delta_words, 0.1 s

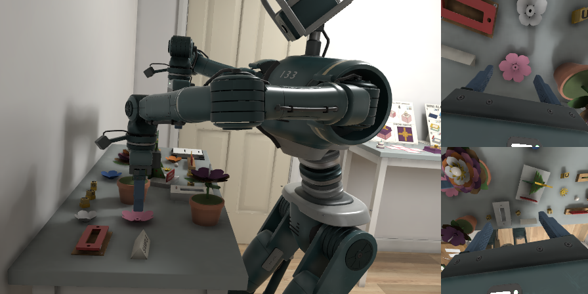R -115 161 1112, 0 100 0, -26 0 97, 98. L -162 310 853, 0 100 0, -21 1 98, 86. Base. Camera 367, 2 20 98, 100 -9 0

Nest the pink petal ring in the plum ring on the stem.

R right 0 L right 1 down 12 away 2 B500500500
